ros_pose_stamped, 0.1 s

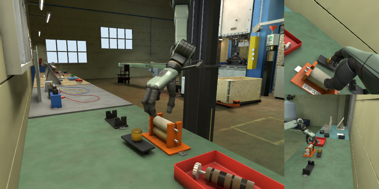R 501 448 132, 0 0 -100, 100 5 0, 57, tips 19 18 148, 31 95 150, 8 95 150, -13 49 80. Base. Camera 873 1032 330, -44 -88 -19, -90 45 0
pose: {position: {x: 0.5006, y: 0.4484, z: 0.1319}, orientation: {x: -0.688, y: -0.726, z: -0.001, w: 0.001}}
gripper: {position: 0.0574}
thumb: {thumb_x: 0.0190, thumb_y: 0.0181, thumb_z: 0.1481}
index: {index_x: 0.0308, index_y: 0.0945, index_z: 0.1498}
middle: {middle_x: 0.0078, middle_y: 0.0947, middle_z: 0.1499}
ring: {ring_x: -0.0134, ring_y: 0.0486, ring_z: 0.0796}
base: {forward: 0.0000, left: 0.0000, turn_left: 0.000}

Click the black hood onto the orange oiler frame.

pose: {position: {x: 0.5400, y: 0.4469, z: 0.1318}, orientation: {x: -0.672, y: -0.741, z: -0.001, w: 0.001}}
gripper: {position: 0.0576}
thumb: {thumb_x: 0.0191, thumb_y: 0.0181, thumb_z: 0.1481}
index: {index_x: 0.0309, index_y: 0.0949, index_z: 0.1498}
middle: {middle_x: 0.0077, middle_y: 0.0948, middle_z: 0.1499}
ring: {ring_x: -0.0134, ring_y: 0.0486, ring_z: 0.0792}
base: {forward: 0.0001, left: 0.0000, turn_left: 0.000}
